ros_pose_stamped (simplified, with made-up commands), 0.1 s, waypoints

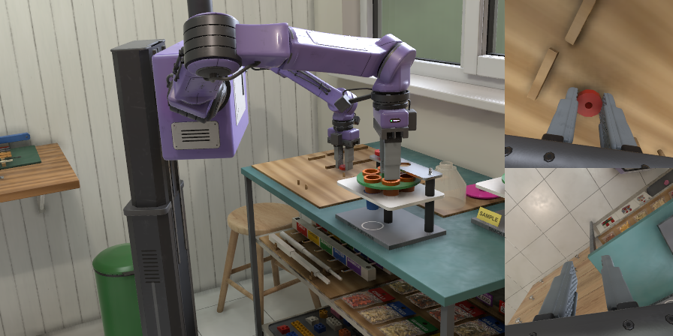R 455 -355 266, 0 -1 -100, -6 100 -1, 32. L 400 433 31, 0 0 -100, 75 -66 0, 29. Base. Camera 324 -1486 634, -11 95 -30, 99 10 -7
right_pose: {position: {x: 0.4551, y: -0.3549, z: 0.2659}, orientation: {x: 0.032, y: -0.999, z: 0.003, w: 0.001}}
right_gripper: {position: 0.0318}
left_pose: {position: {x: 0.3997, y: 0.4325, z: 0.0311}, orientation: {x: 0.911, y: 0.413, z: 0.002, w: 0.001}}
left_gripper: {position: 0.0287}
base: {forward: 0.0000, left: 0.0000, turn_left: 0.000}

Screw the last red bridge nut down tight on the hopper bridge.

right_pose: {position: {x: 0.4554, y: -0.3548, z: 0.2659}, orientation: {x: 0.031, y: -1.000, z: 0.002, w: -0.002}}
left_pose: {position: {x: 0.4305, y: 0.3421, z: 0.0965}, orientation: {x: 0.890, y: 0.455, z: 0.001, w: -0.001}}
left_gripper: {position: 0.0000}
